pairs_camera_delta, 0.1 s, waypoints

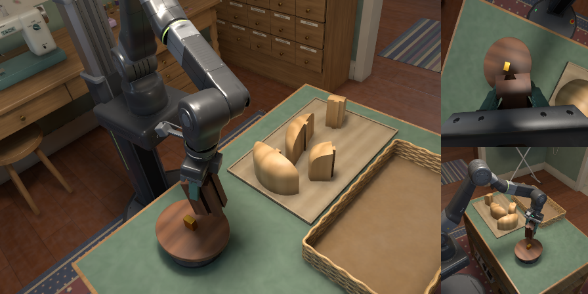R -49 87 835, -7 67 74, 31 -69 65, 52. Base. Camera 840, -14 -73 -67

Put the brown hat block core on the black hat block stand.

position x=-41 y=+12 z=+9 rotation rx=+4.1 ry=+7.5 rz=+14.0 grip=-10 | base forward=+0 left=+0 turn_left=+0.0
